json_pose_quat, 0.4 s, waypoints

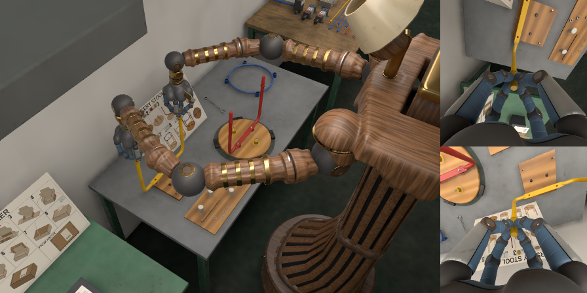R 822 83 317, 0 0 -100, 90 45 0, 11, tips 0 -14 179, 15 0 179, 0 17 179, -16 0 179. L 823 393 317, 0 -1 -100, -51 -86 0, 11, tips 0 15 178, 14 0 179, 0 -15 179, -16 0 178. Base. Camera -34 1094 1579, 35 -56 -75, -84 -54 1
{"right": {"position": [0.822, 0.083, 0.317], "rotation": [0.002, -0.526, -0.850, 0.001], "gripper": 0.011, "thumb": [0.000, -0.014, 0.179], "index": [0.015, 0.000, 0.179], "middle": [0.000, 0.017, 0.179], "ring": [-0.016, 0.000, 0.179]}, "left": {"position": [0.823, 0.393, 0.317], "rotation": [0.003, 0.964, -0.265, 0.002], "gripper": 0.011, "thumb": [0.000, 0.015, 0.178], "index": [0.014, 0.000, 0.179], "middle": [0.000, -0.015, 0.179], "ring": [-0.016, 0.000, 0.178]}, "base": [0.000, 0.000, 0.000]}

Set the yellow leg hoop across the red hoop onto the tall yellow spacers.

{"right": {"position": [0.788, 0.043, 0.347], "rotation": [0.000, -0.565, -0.825, 0.002], "gripper": 0.000, "thumb": [0.000, 0.001, 0.170], "index": [-0.009, 0.000, 0.164], "middle": [0.000, -0.008, 0.163], "ring": [0.007, 0.000, 0.164]}, "left": {"position": [0.817, 0.351, 0.346], "rotation": [0.002, 0.951, -0.309, -0.001], "gripper": 0.000, "thumb": [0.000, 0.000, 0.169], "index": [-0.009, 0.000, 0.164], "middle": [0.000, 0.008, 0.163], "ring": [0.007, 0.000, 0.164]}}
